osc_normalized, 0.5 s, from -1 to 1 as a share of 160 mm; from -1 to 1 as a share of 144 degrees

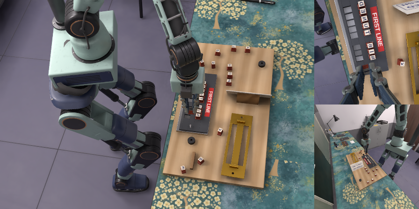R 339 -229 116, 1 0 -100, 98 -20 1, 13. Camera 319 -952 1270, -6 54 -84, 99 -5 -11

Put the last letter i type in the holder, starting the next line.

[-0.071, 0.067, -0.213, 0.002, 0.000, -0.012, 0.86]
